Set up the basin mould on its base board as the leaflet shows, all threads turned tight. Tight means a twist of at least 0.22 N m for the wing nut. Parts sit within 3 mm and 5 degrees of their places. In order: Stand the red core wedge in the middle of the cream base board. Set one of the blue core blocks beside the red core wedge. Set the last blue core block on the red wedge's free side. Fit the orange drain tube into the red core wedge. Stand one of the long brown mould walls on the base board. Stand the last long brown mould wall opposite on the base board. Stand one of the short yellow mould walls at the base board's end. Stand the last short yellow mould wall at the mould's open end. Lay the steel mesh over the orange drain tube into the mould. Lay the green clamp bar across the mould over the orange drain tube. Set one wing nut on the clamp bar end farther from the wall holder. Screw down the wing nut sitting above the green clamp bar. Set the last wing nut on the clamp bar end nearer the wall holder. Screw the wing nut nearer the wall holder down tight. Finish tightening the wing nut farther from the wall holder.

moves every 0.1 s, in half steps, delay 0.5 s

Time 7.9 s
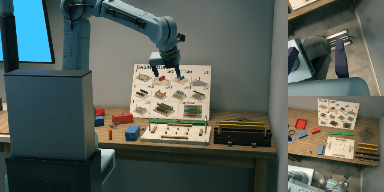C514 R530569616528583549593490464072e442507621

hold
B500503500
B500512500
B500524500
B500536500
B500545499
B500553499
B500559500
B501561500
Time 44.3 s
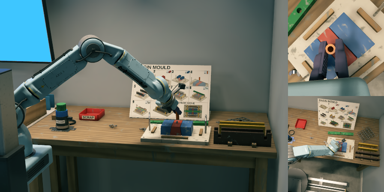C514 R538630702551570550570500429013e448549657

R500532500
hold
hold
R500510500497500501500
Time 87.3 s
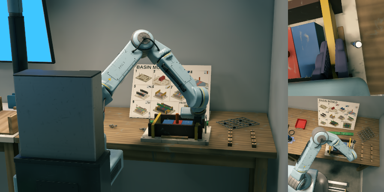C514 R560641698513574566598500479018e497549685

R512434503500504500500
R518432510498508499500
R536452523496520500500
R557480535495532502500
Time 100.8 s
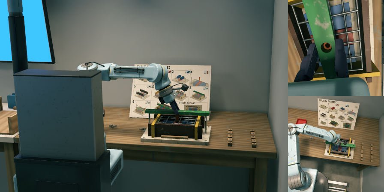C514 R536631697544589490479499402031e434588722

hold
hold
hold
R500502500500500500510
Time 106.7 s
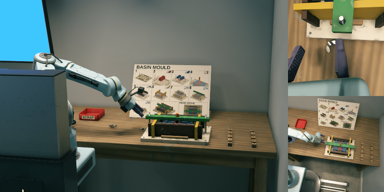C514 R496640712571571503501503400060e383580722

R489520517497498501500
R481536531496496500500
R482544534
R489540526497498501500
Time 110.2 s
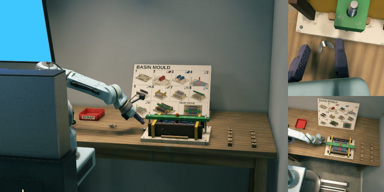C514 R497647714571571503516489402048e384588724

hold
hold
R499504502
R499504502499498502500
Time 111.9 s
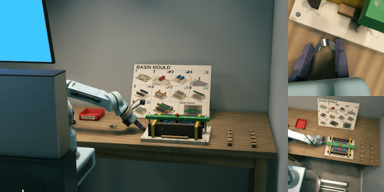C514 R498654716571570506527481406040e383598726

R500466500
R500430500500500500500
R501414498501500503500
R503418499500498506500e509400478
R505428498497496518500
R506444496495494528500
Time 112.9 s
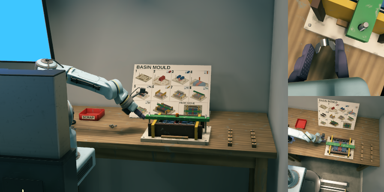C514 R498636716569572507530481406040e387572720

R506496492490492535500
R508494492488494534500
R508494492486492533500
R508494492486492533500
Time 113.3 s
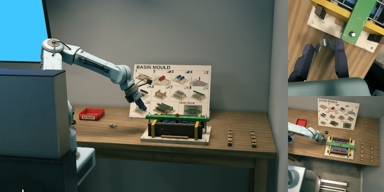C514 R500628715548587506539485409040e400555715

R508494490486492533500
R508494490485492535500
R508492490484492534500
R506492490484492532500
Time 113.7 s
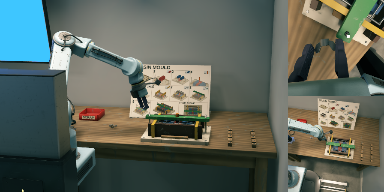C514 R501627713524597500548488413040e414549712

R506492492483492532500
R508492490483494532500
R508492490483492532500
R509490489481492531500
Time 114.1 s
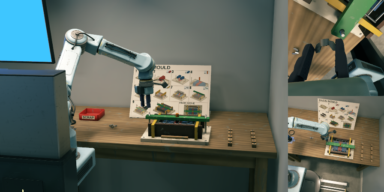C514 R503625711500599490556492417040e428548710

R508490490479492530500
R508492490480492528500
R511496489479492530500
R508502490480492528500
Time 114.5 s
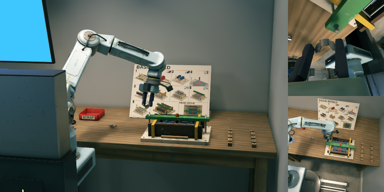C514 R504623709477594476562495422040e441550708

R508522492481494525500
R505538493483496519500
R504532495
hold
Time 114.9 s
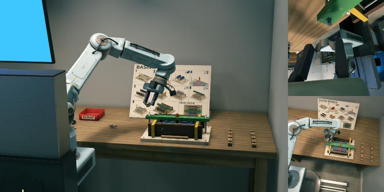C514 R506621707460582460568498427040e454555706

R500500500500500500500
R500500500
hold
hold
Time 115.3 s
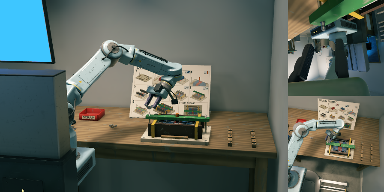C514 R508627706449569448571500430040e462564706

R500504500501500498500
R500508500502500496500
R500510500
R500512500
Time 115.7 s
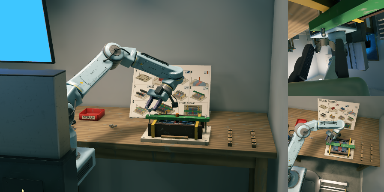C514 R508627705449568448571500430040e462564706

hold
hold
hold
hold
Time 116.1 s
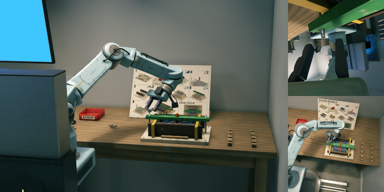C514 R508628705450570449571500430040e462564707

R500506500
R500510500
R500508500
R500504500500500500510
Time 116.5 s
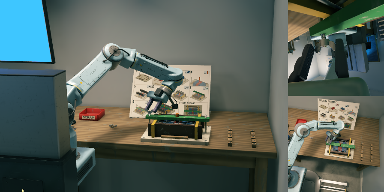C514 R508630705450570449571500430040e462565707

R502502501500500500509
hold
hold
R500498500500500500517
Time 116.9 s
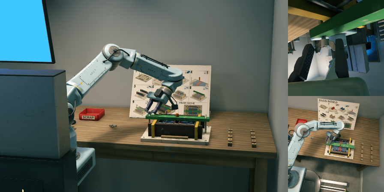C514 R508631705450570449571500430040e462565708

R503498497507500494500
R504496495514500486500
R503496497521500481500
R503500499523500477500
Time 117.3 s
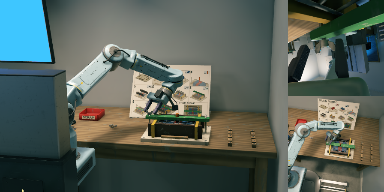C514 R508631705450570449571500430049e462566708

R502500501524500473500
R501498503526500474500
R501498503526500474500
R502498501525500476500
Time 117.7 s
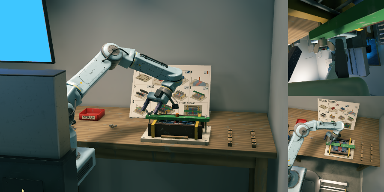C514 R509631705455576454571500430066e458562708

R502498501525500476500
R502496501525500476500
R501498503525500476500
R503496503523500475500
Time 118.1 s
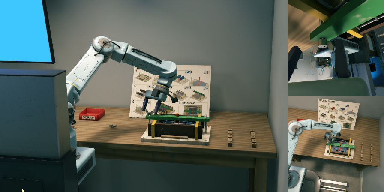C514 R509631705470591470571500430066e448554708

R503498514518498482500
R497500527511498489500
R489504528505500493500
R482504516
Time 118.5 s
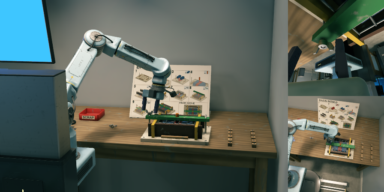C514 R510630705488599488571500429066e441546705

R487502495500500500500
R495500476
R491500470
R478500474
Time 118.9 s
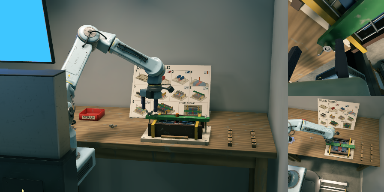C514 R509630709499600500571500430066e435544705

R469500485
R467500497
R469500511
R476500522
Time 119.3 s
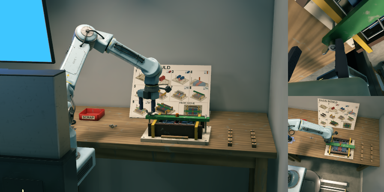C514 R507630708500600500571500430066e434542704

R484500532
R496500535
R510502532
R522502526
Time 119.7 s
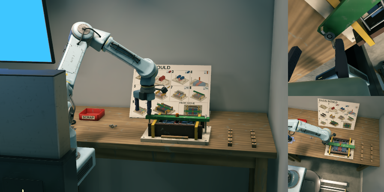C514 R501630705500600500571500430066e429540703

R531500515
R536500502
R531500487
R524500478
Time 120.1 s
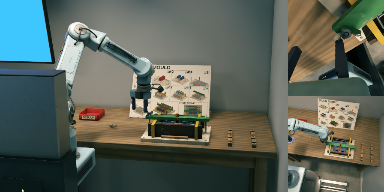C514 R499630711500600500571500430066e427542705

R515500469
R504500465
R490500468
R478500474
